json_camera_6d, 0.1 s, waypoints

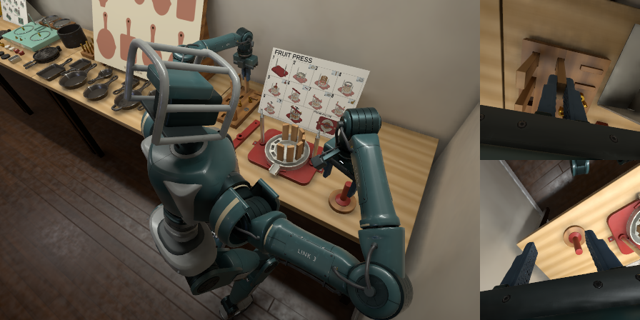R 256 58 710, 8 63 78, -60 -59 54, 69. L 32 -407 1360, 7 63 77, 82 40 -40, 11. Base. Camera 896, -8 -64 -77
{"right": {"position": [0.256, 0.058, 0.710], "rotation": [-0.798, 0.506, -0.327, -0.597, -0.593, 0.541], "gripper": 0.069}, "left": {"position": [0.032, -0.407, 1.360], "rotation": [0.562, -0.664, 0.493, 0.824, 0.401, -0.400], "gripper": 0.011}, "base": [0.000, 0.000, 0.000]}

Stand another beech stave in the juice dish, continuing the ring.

{"right": {"position": [0.256, 0.057, 0.710], "rotation": [-0.798, 0.506, -0.326, -0.597, -0.593, 0.540], "gripper": 0.069}, "left": {"position": [0.039, -0.410, 1.307], "rotation": [0.561, -0.668, 0.488, 0.824, 0.398, -0.403], "gripper": 0.000}, "base": [0.000, 0.000, 0.000]}
